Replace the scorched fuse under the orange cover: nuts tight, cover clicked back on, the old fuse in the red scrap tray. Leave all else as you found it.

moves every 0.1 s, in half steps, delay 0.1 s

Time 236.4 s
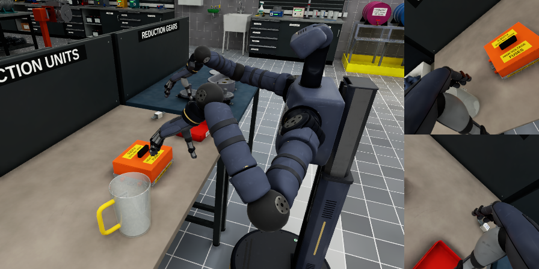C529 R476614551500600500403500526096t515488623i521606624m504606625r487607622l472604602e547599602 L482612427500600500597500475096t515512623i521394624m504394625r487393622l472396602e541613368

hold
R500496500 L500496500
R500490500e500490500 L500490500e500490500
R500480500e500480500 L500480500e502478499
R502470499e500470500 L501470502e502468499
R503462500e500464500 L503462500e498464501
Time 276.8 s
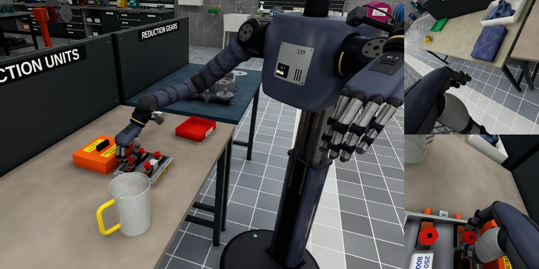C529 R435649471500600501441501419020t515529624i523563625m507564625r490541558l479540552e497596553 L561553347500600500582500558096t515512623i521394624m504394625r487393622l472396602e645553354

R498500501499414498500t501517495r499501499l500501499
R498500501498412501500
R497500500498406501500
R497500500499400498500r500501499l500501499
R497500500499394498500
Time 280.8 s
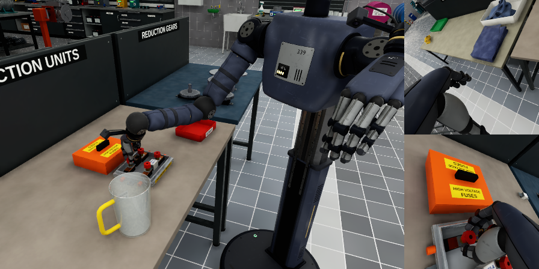C529 R434649471500600500447500585023t515528625i523565626m507566626r490540566l479539560e505609506 L561553347500600500582500558096t515512623i521394624m504394625r487393622l472396602e645553354

R501500502500412500500t500506498i500497499m500495498l500500499
R501500502500396500500t501512496i499496498m499493497r500500497l500500497
R503500500500390500500t501518495i499494497m499491497l501500497
R503500500500390500500t501518495r500500497e492482620
R500500500499390498500i499493498r500500497l501501497
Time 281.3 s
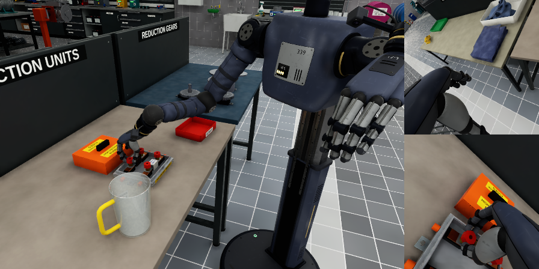C529 R434649471500600500400500510020t516529624i524563625m506564625r490540563l479539557e506611534 L562553347500600500582500558096t515512623i521394624m504394625r487393622l472396602e645554354

R500500500499390498500
R500500500499390498500t500516495r500500497
R500500500499394498500r500500497l500500498
R498500501497402500500
R498500501497408500500r500501497l500500498e456444519
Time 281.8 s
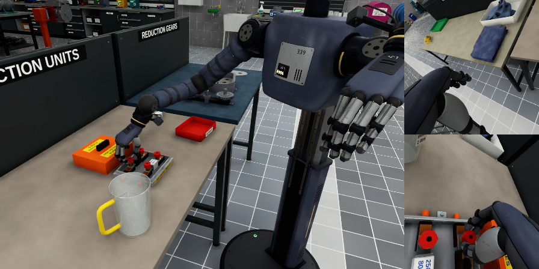C529 R435649471500600501436501423020t516529624i523563625m506564625r490540559l479540553e497596554 L561553348500600500582500558096t515512623i521394624m504394625r487393622l472396602e645554354

R498500501497412500500
R496500501499414498500
R497500500499412498500t499516496r499501499l500501499
R497498500500406500500
R497500500500400500500
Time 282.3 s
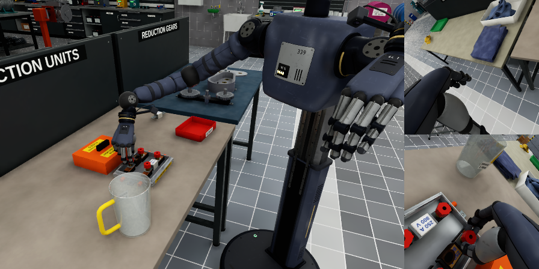C529 R435649472500600501513501401020t516529624i524563625m506564625r490541557l479541552e487590545 L562553347500600500582500558096t515512623i521394624m504394625r487393622l472396602e645553354

R496500498499396498500t499516495r500502499l500501499
R497500497499400498500
R497500497500420500500
R497498497500444500500t499510497i499495498m500495498
R500496497500472500500t500501500i500499500m500499500r500499500
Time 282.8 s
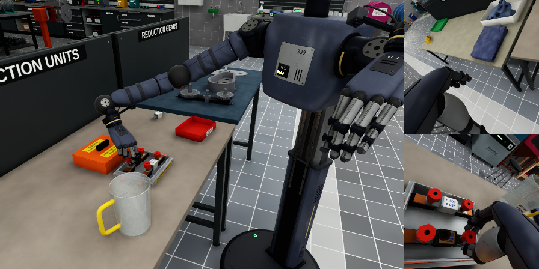C529 R434649472500600499579499438020t516529624i524564625m506565625r490543556l478542551e478582520 L562553347500600500582500558096t515512623i521394624m504394625r487393622l472396602e645553354

Rt500499500i500501500m500501500
Rt500498500i500503500m500503500
R499498498t499497500i500504500m500504500
Rt499496500i500504500m500504500
Rr500500501l500499501
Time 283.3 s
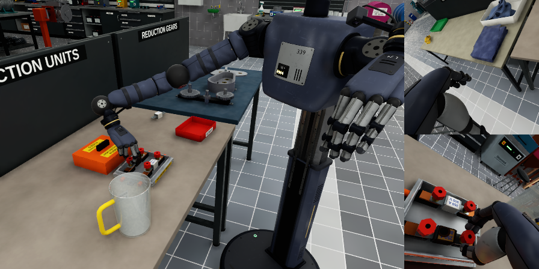C529 R434649471500600499581500441028t516525624i524568625m506569626r490542556l478542551e478581518 L562553347500600500582500558096t515512623i521394624m504394625r487393622l472396602e645553354

Ri500502500r500499504l500498504
R500500500502508499500l500499503
R500500500502528499500t499500500r500499507l501499506
R501500502500556500500r500499505
R501502504500584500500r500499505l500500503
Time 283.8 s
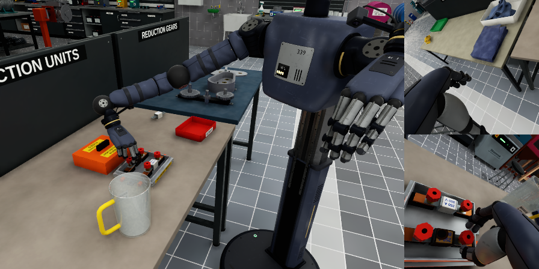C529 R434649471500600500567500426032t515523624i524570625m506570626r490541563l479539557e480585526 L561553347500600500582500558096t515512623i521394624m504394625r487393622l472396602e645554354

R501500504500600500500r500500502l500500502e540532618
R501498502498606501500r500500502
R502498499498604501500
R503500497497596500500l501500501e546524563
R500500497497590500500e548534538
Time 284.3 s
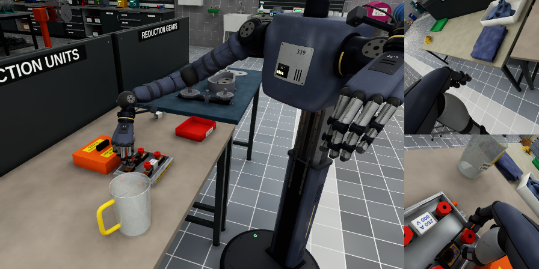C529 R434649472500600500481500402032t515523624i524570625m506570626r490540566l479539559e491591551 L562553348500600500582500558096t515512623i521394624m504394625r487393622l472396602e645554354

R500502497500588500500
R500500500500588500500e536536506
R500500500500590500500
R500502500500598500500
R499502498500606500500
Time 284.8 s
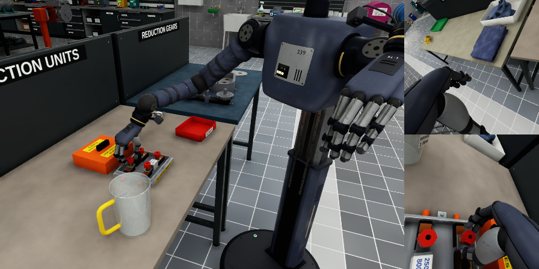C529 R434649471500600499415500448032t515523624i524570625m506570626r490540566l479539559e501603550 L562553348500600500582500558096t515512623i521394624m504394625r487393622l472396602e645554354

R499502498502610499500
R499500498503612500500
R500500500503612500500
R502502499502610499500
R502502499502610499500
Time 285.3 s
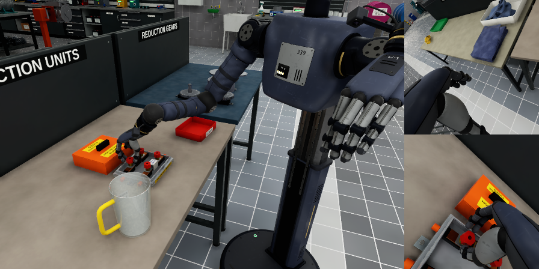C529 R434649472499600498411500545032t515523624i524570625m506570626r490540566l479539559e508613523 L562553347500600500582500558096t515512623i521394624m504394625r487393622l472396602e645554354

R503502497503602497500t500505500i500495500m500494500e485480387
R503500497503582497500
R502500499503552497500t500505500i500495500m500494500
R502500499502502499500t501500500i500495500m500494500
R501500502500456500500t500499500i500495500m500499499
